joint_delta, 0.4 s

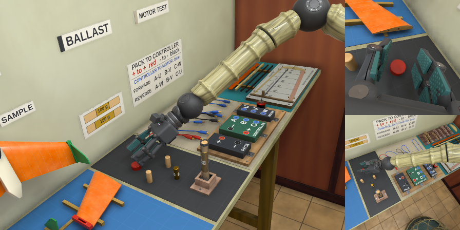R joints 114 -16 52 75 31 0 98, 748 524 918, 26 80 -53, 95 -31 0, 49. Torso joints 553. Camera -6 927 1518, 70 -52 -49, -63 -77 -8

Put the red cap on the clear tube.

R476489497479496501492500
